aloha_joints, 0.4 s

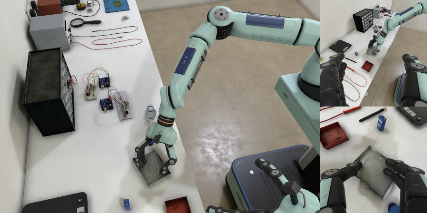R joints 31 77 55 85 106 -41 -84, 763 -52 31, 37 46 -81, 80 -60 2, 59, tips 0 -42 176, 15 41 178, -15 39 177. L joints 7 15 -11 114 40 57 -42, 596 206 338, 41 -72 -57, -86 -51 3, 152, tips 0 92 177, 15 -91 178, -15 -91 178. Torso joints 504. Camera 840 403 962, -14 -61 -78, -97 23 0
[0.122, 0.263, -0.189, 1.985, 0.692, 0.997, -0.736, 1.00, 0.000, 0.092, 0.177, 0.015, -0.091, 0.178, -0.015, -0.091, 0.178, 0.545, 1.349, 0.952, 1.476, 1.845, -0.722, -1.458, 0.39, 0.000, -0.042, 0.176, 0.015, 0.041, 0.178, -0.015, 0.039, 0.177, 0.504]

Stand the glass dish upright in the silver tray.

[0.122, 0.262, -0.189, 1.985, 0.691, 0.998, -0.735, 1.00, 0.000, 0.092, 0.177, 0.015, -0.091, 0.178, -0.015, -0.091, 0.178, 0.548, 1.329, 0.979, 1.486, 1.871, -0.759, -1.455, 0.42, 0.000, -0.043, 0.176, 0.015, 0.041, 0.178, -0.015, 0.044, 0.178, 0.504]
